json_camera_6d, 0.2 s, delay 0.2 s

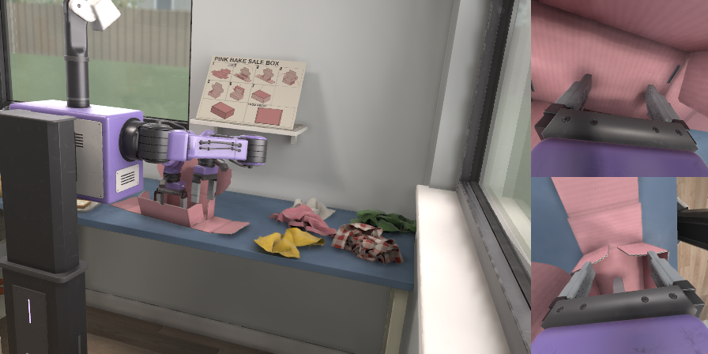R -234 78 1731, -12 98 14, -44 7 -90, 94. L -371 131 1824, -7 96 26, -93 -16 34, 94. Base. Camera 629, 7 -96 -25
{"right": {"position": [-0.234, 0.078, 1.731], "rotation": [0.891, 0.171, -0.421, -0.437, 0.072, -0.897], "gripper": 0.094}, "left": {"position": [-0.371, 0.131, 1.824], "rotation": [-0.371, 0.213, -0.904, -0.926, -0.157, 0.343], "gripper": 0.094}, "base": [0.000, 0.000, 0.000]}

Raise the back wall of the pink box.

{"right": {"position": [-0.235, 0.090, 1.732], "rotation": [0.888, 0.176, -0.425, -0.447, 0.112, -0.887], "gripper": 0.094}, "left": {"position": [-0.374, 0.147, 1.832], "rotation": [-0.349, 0.214, -0.913, -0.935, -0.153, 0.321], "gripper": 0.094}, "base": [0.000, 0.000, 0.000]}
